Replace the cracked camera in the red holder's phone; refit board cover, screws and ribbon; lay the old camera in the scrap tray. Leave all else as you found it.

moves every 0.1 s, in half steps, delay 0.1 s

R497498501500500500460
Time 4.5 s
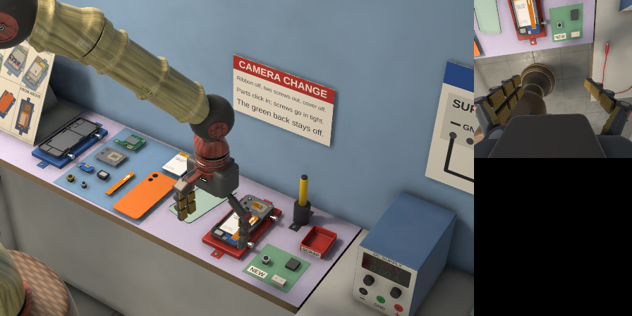C539 R490776534500600500578499438132e413640507

R500498507500506500460
R504498519500516500460
R510498543500534500500
R519498570500552500500
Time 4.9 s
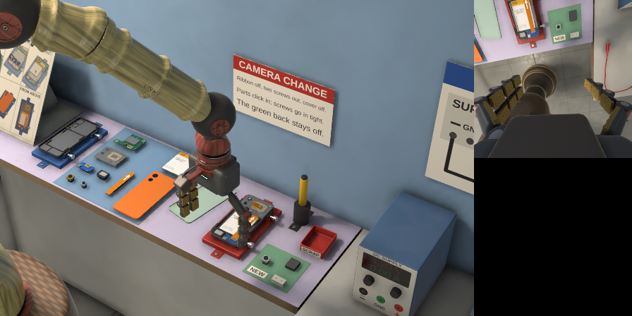C539 R491777538500600499569499428132e415641509

R524500590500566500500
R528502600500574500500
R527502604503578499500
R527500604503580499460
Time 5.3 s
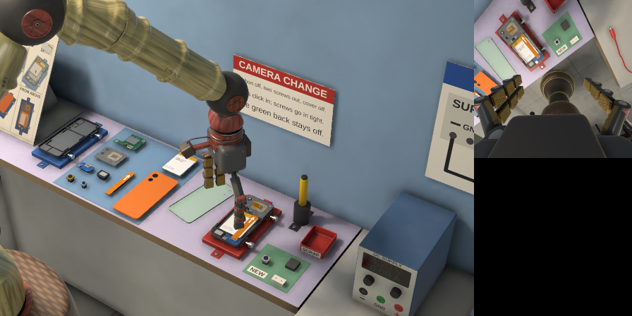C539 R497778559500600499523499403123e423646519

R528506602503578499460
R529514601503576499460
R527528594501570498460
R525542586501560498460
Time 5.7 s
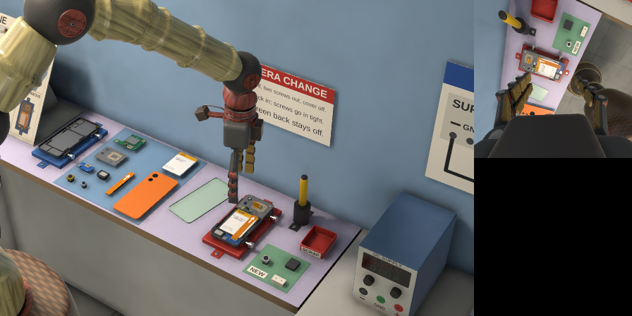C539 R504782580499600499468499405088e432653531

R521556566503546499460
R517566547504532498460
R511562527504518498460
R504546512501506498460
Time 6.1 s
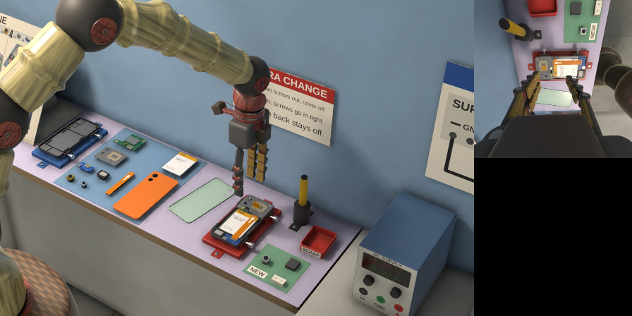C539 R507795592499600499444499417051e440663540

R501522503501500498462
R498506499
hold
hold
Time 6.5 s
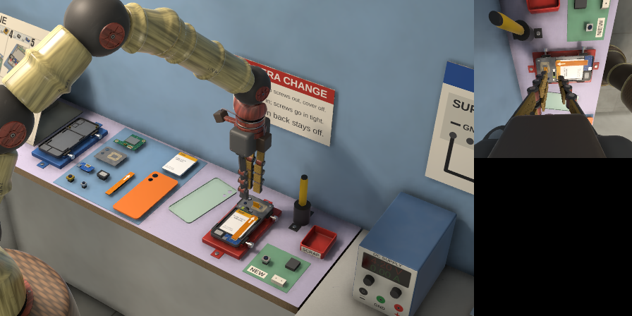C539 R508798592500600500444500417015e441665541

hold
hold
hold
R497494498
hold
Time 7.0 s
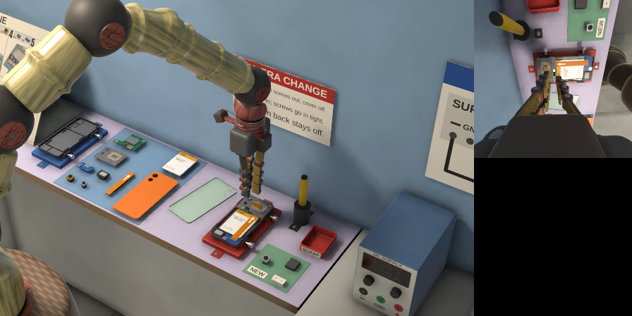C539 R508798592500600500444500417013e441665541

hold
hold
R498498499
R497506498
R497518498
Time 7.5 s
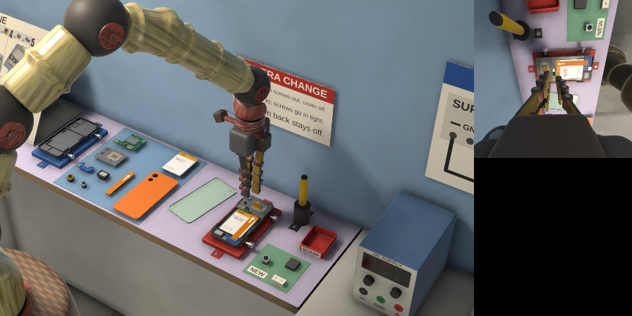C539 R508799592500600500444500417013e441665541

R495536497
R495546497
R495544497501498498500
R497530498
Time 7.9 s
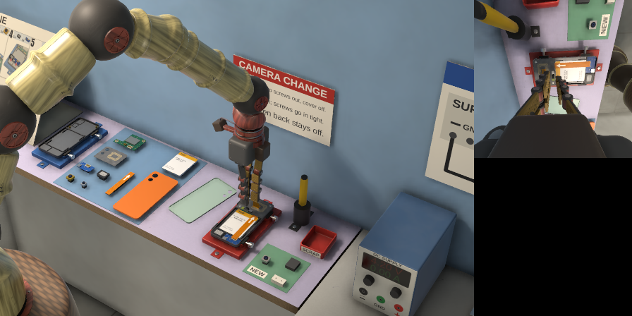C539 R507807592500600500445499417013e444669543

R497516498
R497508498
hold
hold
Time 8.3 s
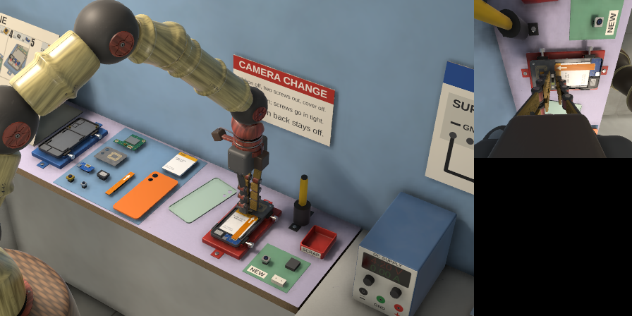C539 R507811592500600500445500416013e444670544

R500498500500500500487
hold
hold
R498498499
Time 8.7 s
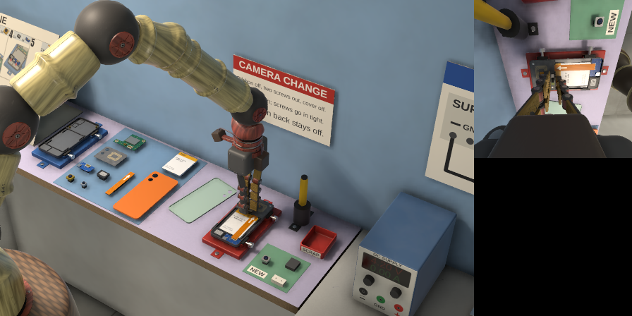C539 R507811592500600500445500416013e444670544

hold
hold
hold
hold
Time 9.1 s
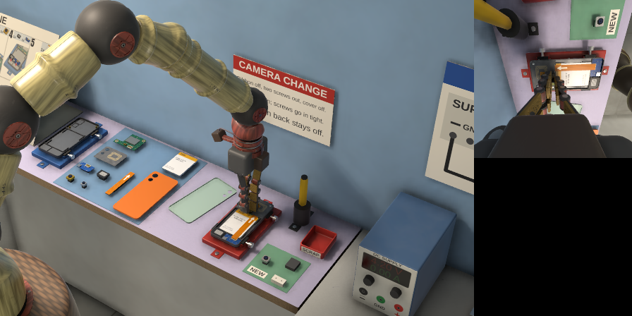C539 R507811592500600500445500416005e444670544

hold
hold
hold
hold
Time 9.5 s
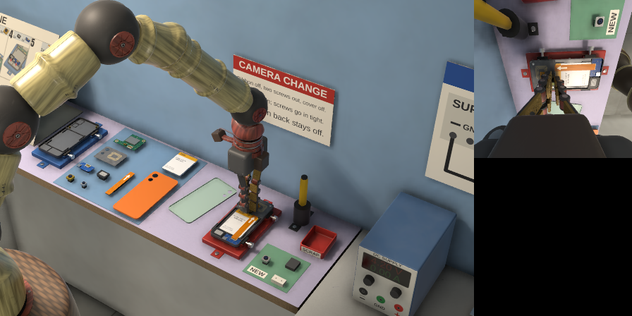C539 R507811592500600500445500416005e444670544

hold
R498496499
R498494499
R498490499
R498486499
R501480496
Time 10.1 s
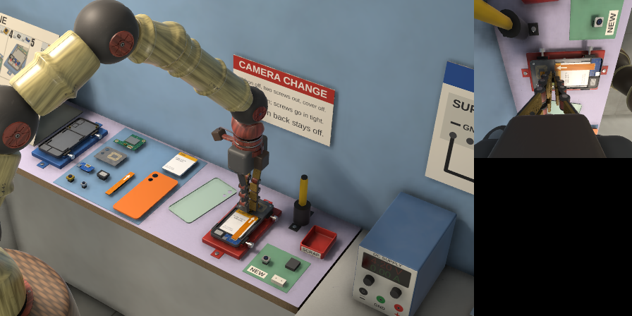C539 R507810592500600500445500416005e444669544

R507476490
R522478478
R536484464
R552492450
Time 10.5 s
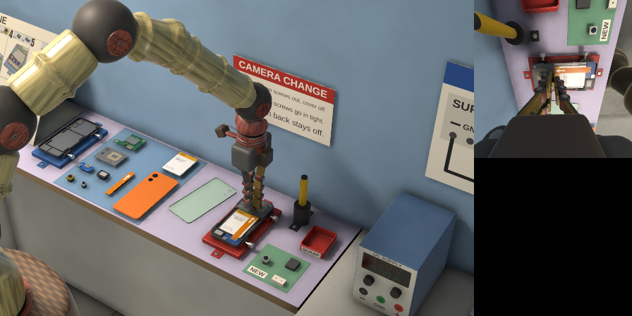C539 R513806586500600500445500416005e445668541

R560500441
R556508444
R548516453
R534528467
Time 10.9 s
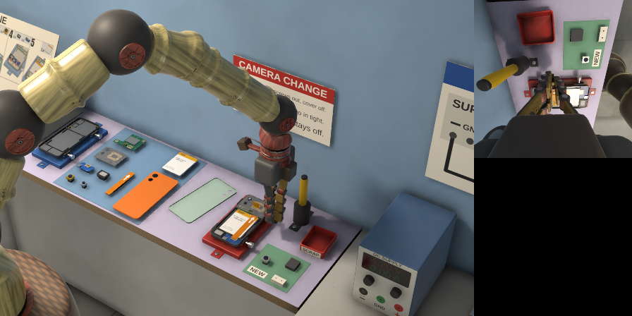C539 R523808576500600500445500416005e452672536

R522538478
R509540487
R501532496
R498518499
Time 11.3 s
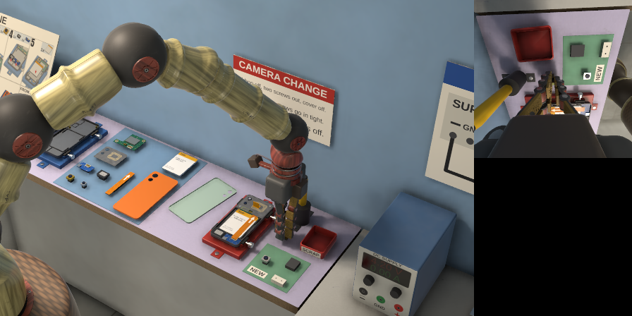C539 R527817573500600500445500416005e457677536

R496508499
hold
R497498501
hold
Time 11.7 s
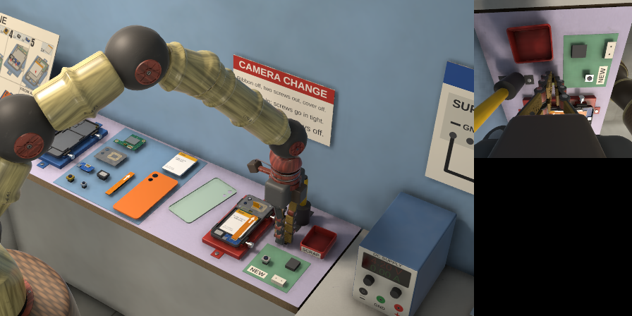C539 R527818573500600500445500416005e457678536

hold
hold
hold
R496496499
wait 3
R497496501500500500510
R497496501500500500507
hold
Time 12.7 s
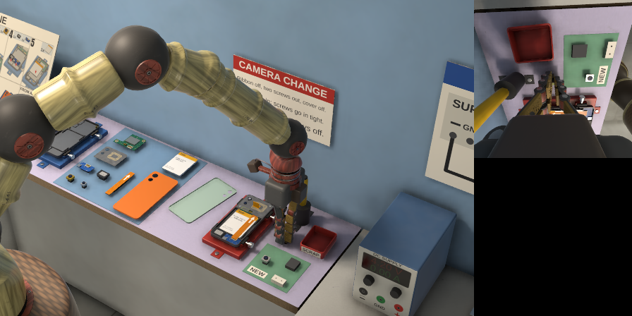C539 R527818574500600500445500416005e457678536

hold
hold
hold
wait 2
R496482499500498500500
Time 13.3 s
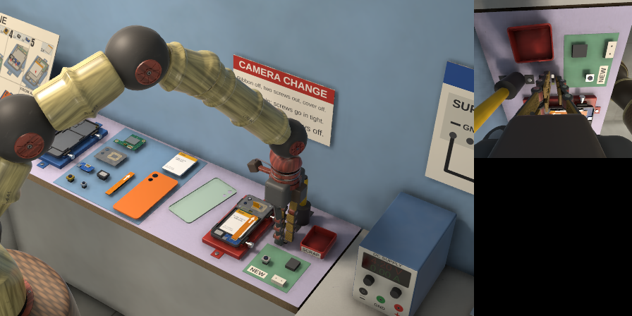C539 R527818574500600500445500416013e457678536

R497468501500492500500
R501456506501470498500
R503454509500444500521
R507458512500428500500
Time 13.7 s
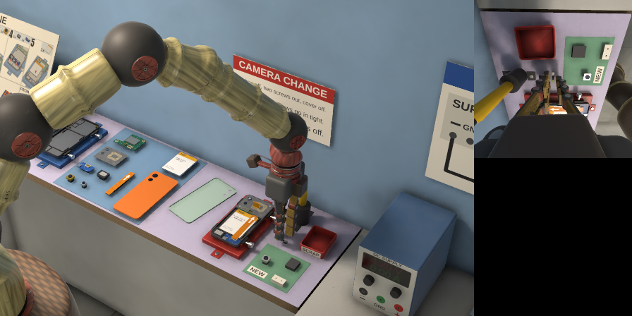C539 R527812574500600500459501409013e455674535

R508468513500422500500
R507478512500422500500
R507482512500420500500
R507484512501420498500
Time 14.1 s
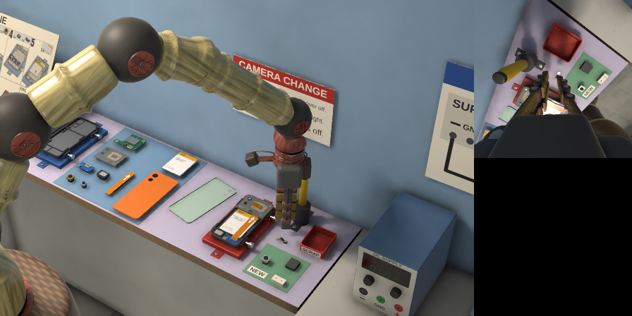C539 R529806577500600500514500401026e454674536

R506484513501420498500
R507486512500422500500
R507488512500424500500
R503492509500440500500
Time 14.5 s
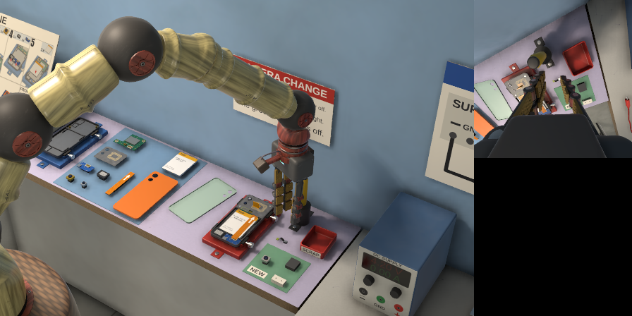C539 R531804580500600500566500425034e455674537

R501494506500458500500
R501494503501478498500
hold
hold
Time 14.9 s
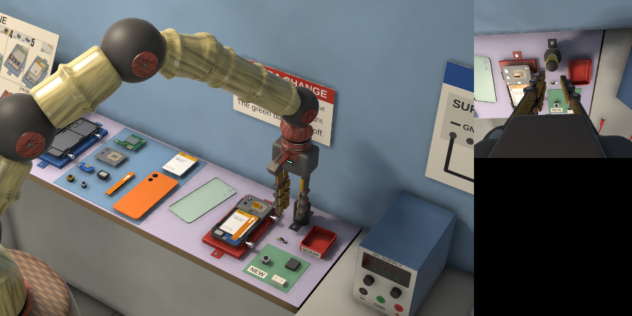C539 R532803581500600501584500446034e455675537

hold
R503496509
R511498519498502499500
R522500536
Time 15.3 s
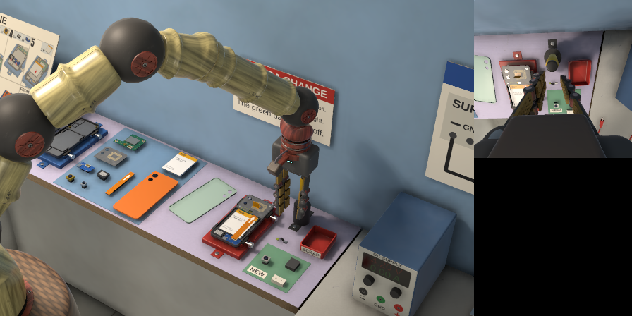C539 R533803583500600500583500445034e456676539

R528500545498500499500
R524498540
R513498523
R505496511
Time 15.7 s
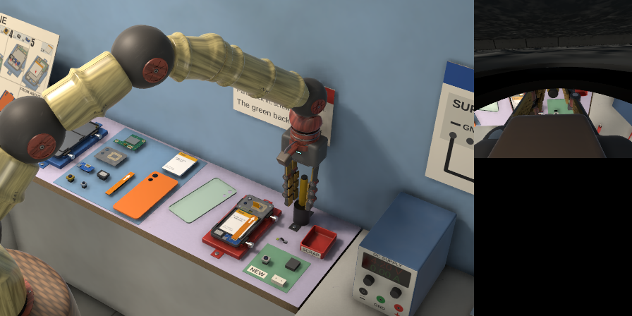C539 R539804591500600499583499445034e459682543

hold
hold
R496496499500500500466
hold
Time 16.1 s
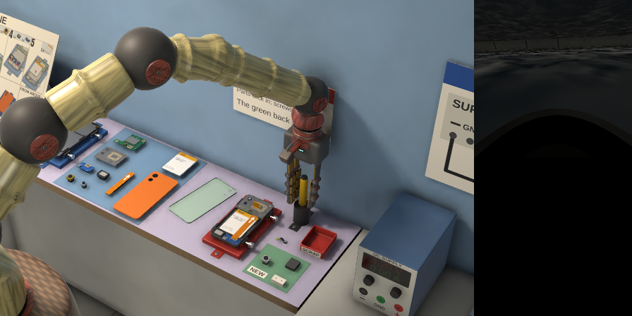C539 R539804591500600499583499445034e459683543

hold
R498496499
hold
hold
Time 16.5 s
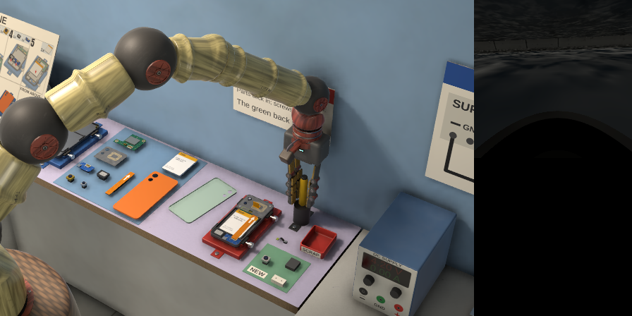C539 R539804591500600499583499445021e460683543

hold
hold
hold
hold
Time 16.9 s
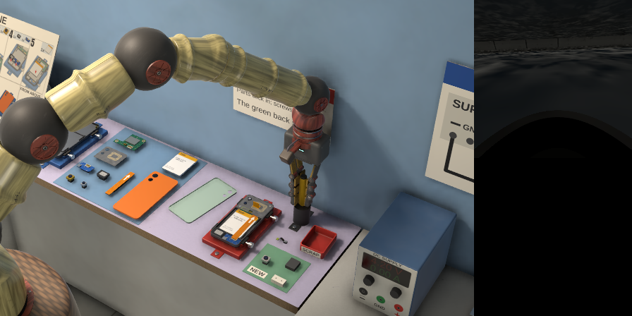C539 R539804591501600499583499445015e460683543

hold
hold
R496482499
R496466499
R497440501
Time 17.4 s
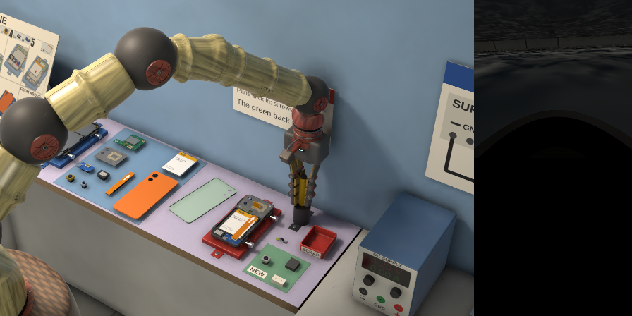C539 R539802591501600499583499445015e459681543

R496428499
R492434497
R484454495
R466476490
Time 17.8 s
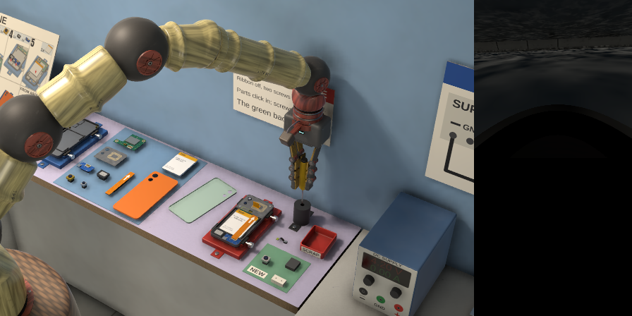C539 R538790591501600499583499445015e455675541

R445488485
R421498479
R405502473
R398504469
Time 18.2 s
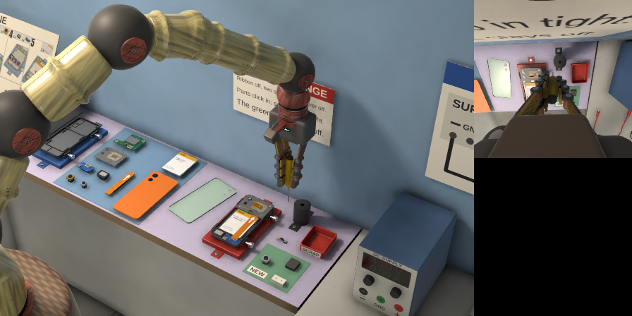C539 R523789587501600500583499445015e445665537

R400506470
R408506473
R417506477501500503500
R440502482
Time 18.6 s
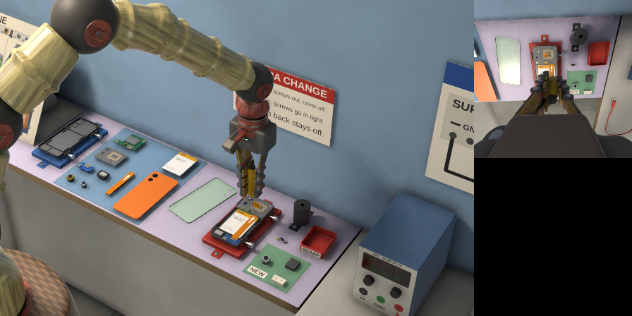C539 R505790581501600500584499445015e434656533

R460500488
R482498495
hold
hold
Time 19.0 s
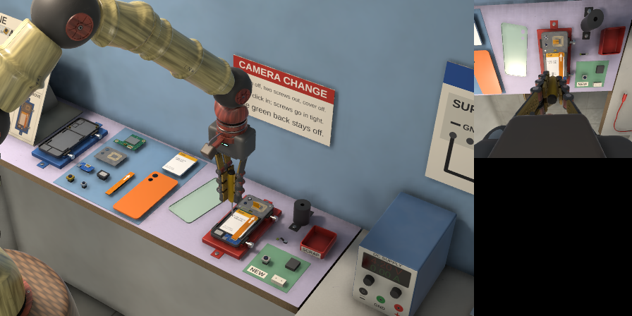C539 R498791579500600500583500445015e431655532

hold
hold
hold
R501496503500512500500
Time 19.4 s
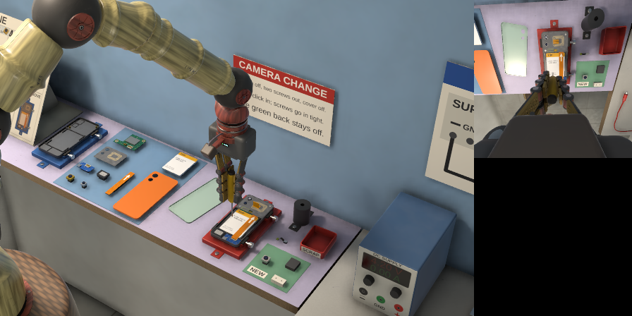C539 R498791579500600500583500444015e431655532

R502498511500530500500
R505498522500554500500
R507498529500576500500
R509496534501592498500
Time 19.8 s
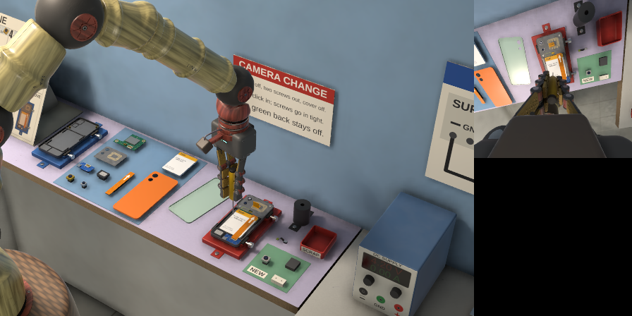C539 R500791584500600500558500418015e433656534

R507498536501598498500
R509498537500600500500
R507500536500600500500
R506506530500594500500
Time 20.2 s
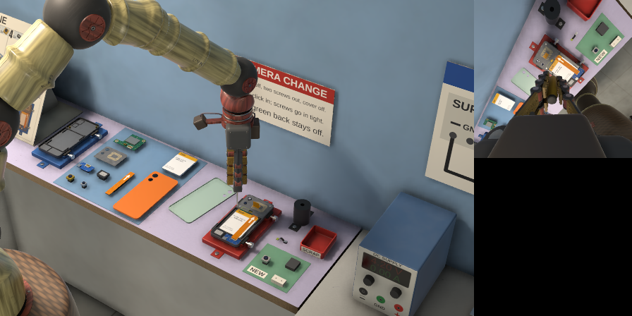C539 R502792592500600499489499401015e435660539

R505510522501582498500
R502512511503558499500
R499510504503534499500
R498506499500516500500
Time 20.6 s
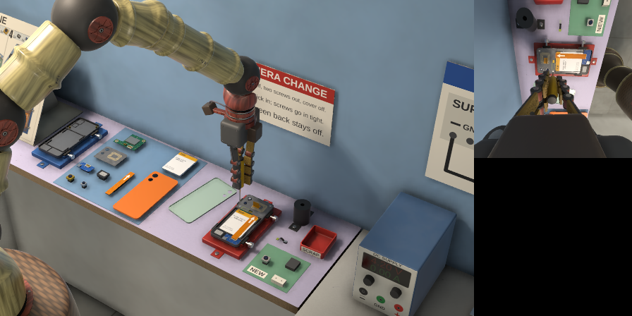C539 R503795595500600500446500416015e436662541

hold
hold
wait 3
R499496497
hold
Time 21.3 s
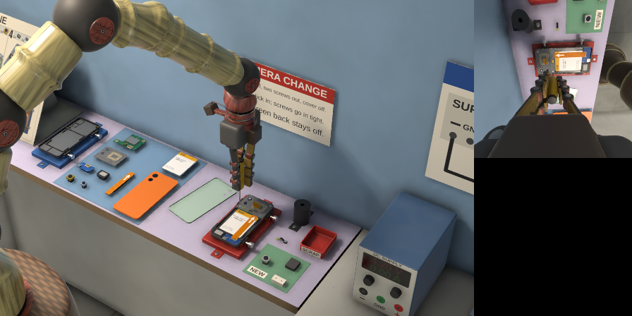C539 R503795595500600500445500417015e437662541

hold
hold
R498502499
R499506497
R499508497
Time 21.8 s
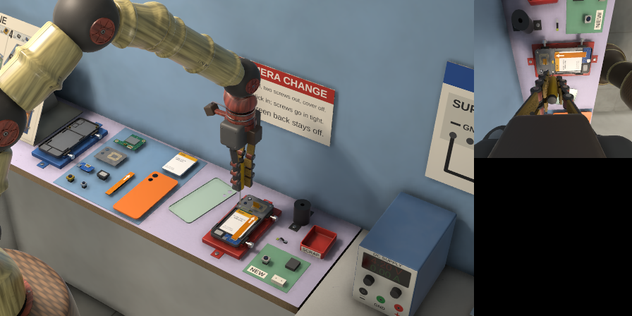C539 R503796595500600500445500417015e437663542

R498506499
R498502499
hold
hold
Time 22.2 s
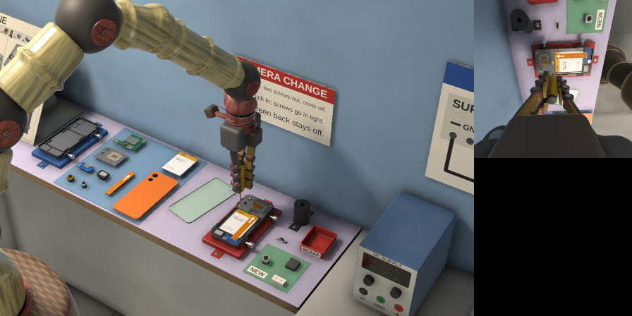C539 R503797595500600500445500417015e438663542

hold
R498498499
R496494499
R496496499
R498500499
hold
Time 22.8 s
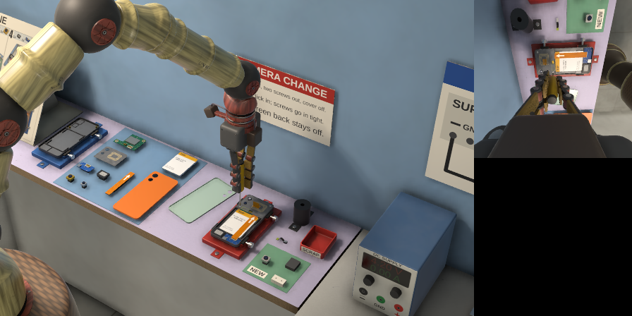C539 R503797595500600500445500417015e437663542

R499500497
hold
hold
R498496499
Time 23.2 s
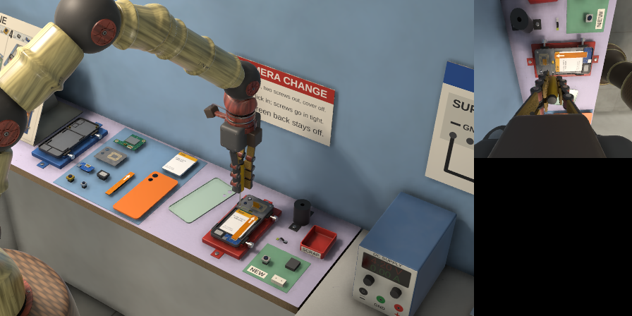C539 R503797595500600500445500417015e438663542

R498492499
R499494497
R499500497
hold
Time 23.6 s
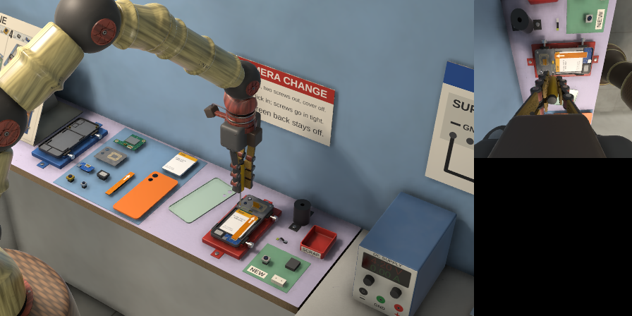C539 R503797595500600500445500417015e437663542

hold
hold
R497496501
R496494499
R496496499
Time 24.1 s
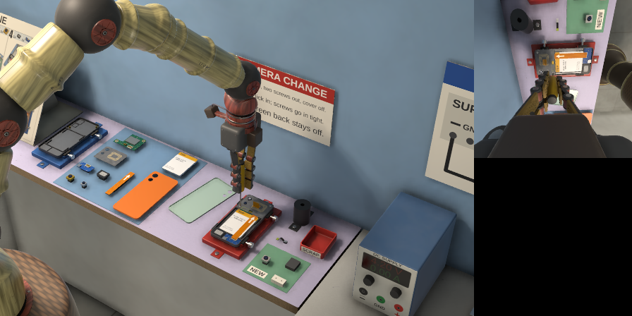C539 R503797595500600500445500417015e437663542

R498500499
R499502497
hold
hold
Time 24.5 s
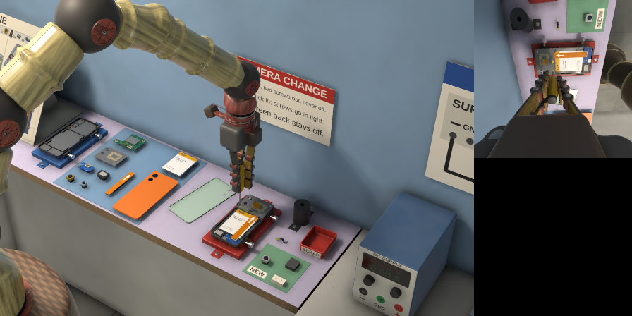C539 R503797595500600500445500416015e438663542

R501496498
R501494498
R501496498
R499500497
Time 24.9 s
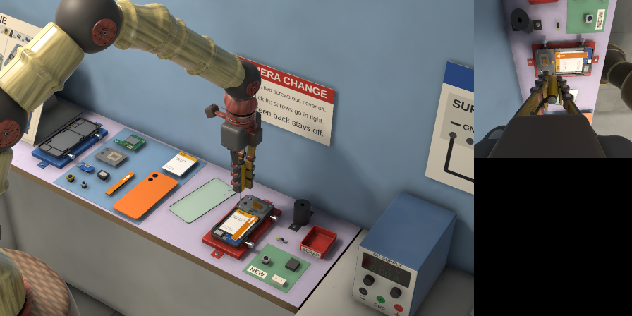C539 R503797595500600500445500417015e437663542

R498502496
hold
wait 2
R497496498
R496494499
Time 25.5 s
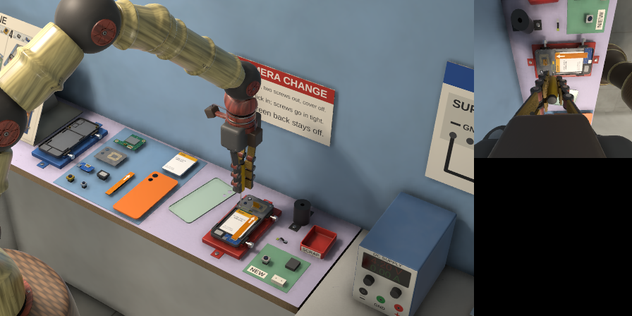C539 R503797595500600500445500417015e438663542

R497496501
R498500499
hold
R499500497
hold
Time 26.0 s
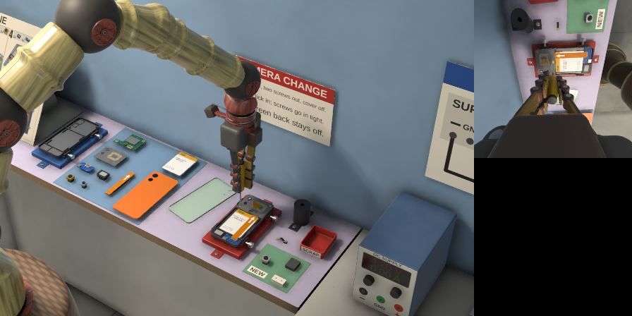C539 R503797595500600500445500417015e438663542

hold
R498496496
R498494496
R498496496
R497500498
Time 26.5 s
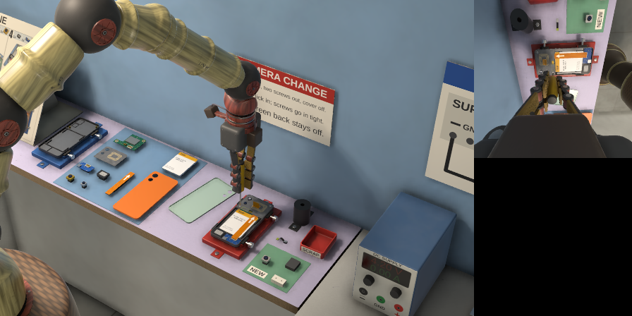C539 R503797595500600500445500417015e437663542

R498502499
hold
hold
R498500499500452500500
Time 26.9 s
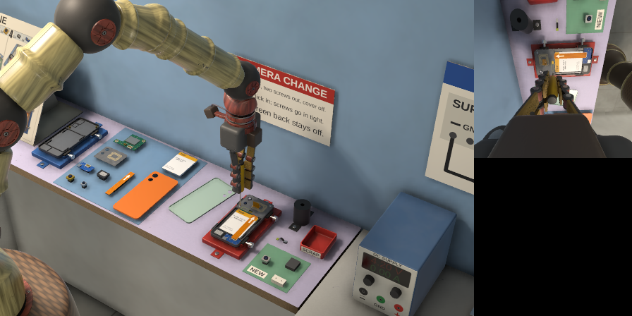C539 R503797595500600499445500417015e438663542

R497500501500404500500
R497500501501384498500
R498500499502382501500
R498500499502382501500
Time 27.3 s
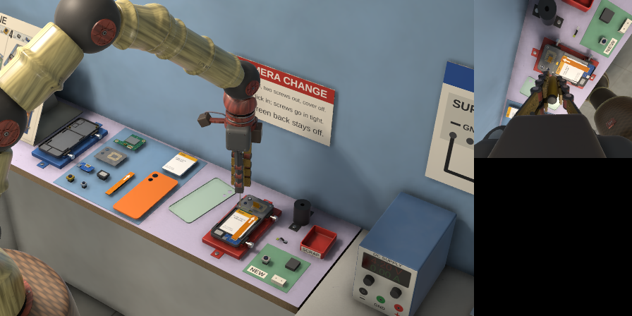C539 R503797595501600500518500402015e437663542

R498500499500382500500
R498500499501382498500
R498500499500382500500
R498500499500382500500
